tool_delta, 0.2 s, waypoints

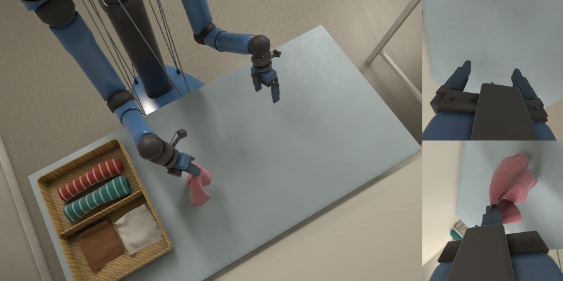R -101 1094 248, 53 83 -15, -81 55 21, 2. L 172 1175 582, 21 91 -37, -58 42 70, 94. Base. Camera 1318, -4 95 31, 100 4 0

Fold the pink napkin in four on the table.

R504486480510506508498 L500500500 B500500500
